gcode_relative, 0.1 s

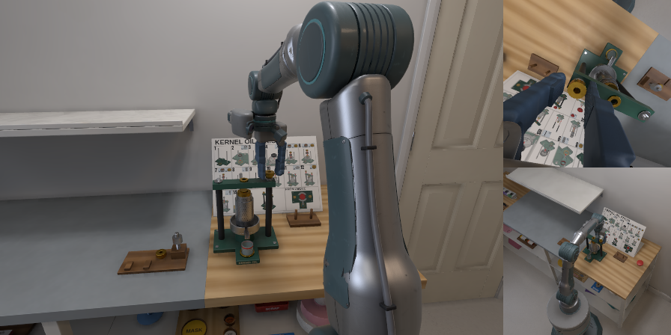R 530 70 231, 2 -1 -100, -19 98 -1, 37. Base. Camera -180 167 515, 93 -8 -35, -9 -100 -1

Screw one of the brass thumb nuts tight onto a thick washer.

G91 G1 X-3.1 Y-2.4 Z0.3 A-0.2 B0.1 C12.4 S36.6
